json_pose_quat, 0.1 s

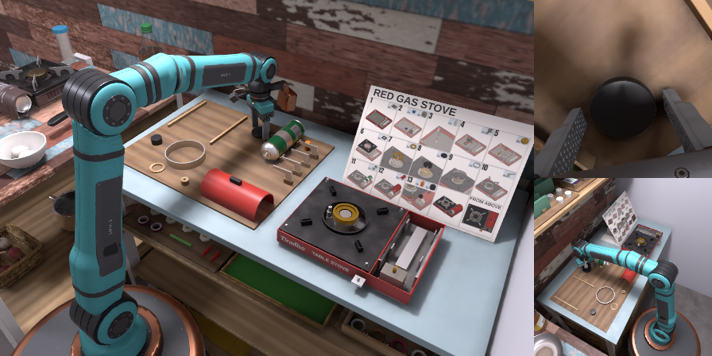R 747 83 28, 0 0 -100, 34 94 0, 73. Camera -112 -799 830, 55 54 -64, 70 -71 0
{"arm": {"position": [0.747, 0.083, 0.028], "rotation": [0.003, -0.171, -0.985, -0.001], "gripper": 0.073}}

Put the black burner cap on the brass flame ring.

{"arm": {"position": [0.747, 0.083, 0.025], "rotation": [0.002, -0.172, -0.985, -0.002]}}
